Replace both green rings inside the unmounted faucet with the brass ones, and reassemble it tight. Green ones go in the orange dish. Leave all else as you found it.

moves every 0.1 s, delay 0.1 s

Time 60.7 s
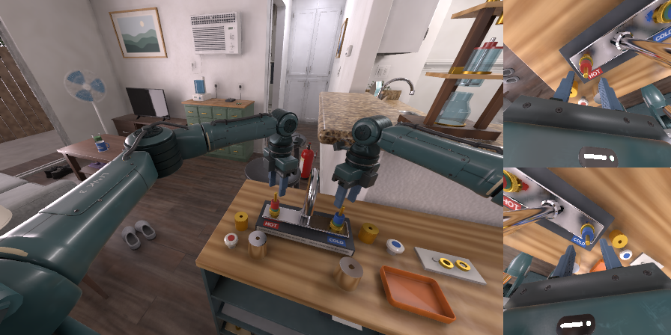C531 R568593345500600500590500544046e599542277 L521592360501600500544499410046e453541326

R501532501 L499532502
R500535501 L500536501
R500530500 L500530500
R500520500 L500519499
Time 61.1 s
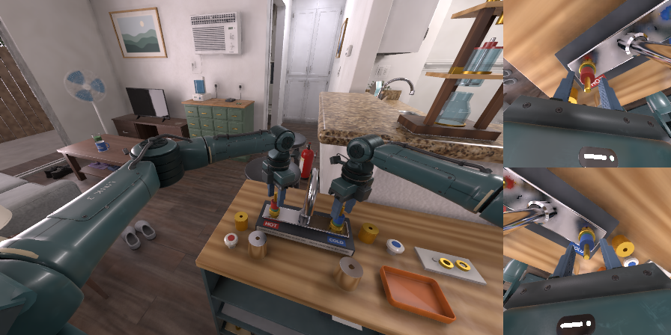C531 R568606345500600500590500544046e600548277 L520605361501600500544499410046e453547327

R500509500 L500508500
hold
L500500500
R500499500500500500460 L500500499500500500460
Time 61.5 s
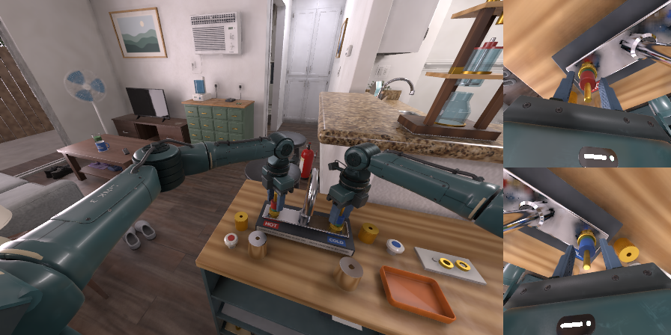C531 R568610345500600500590500544046e599551277 L520608361501600500544499410046e453550327

R500499500500500500460 L500500500500500500460
R500500500500500500460 L500500500500500500460
R500500500500500500467 L500500500500500500466
hold
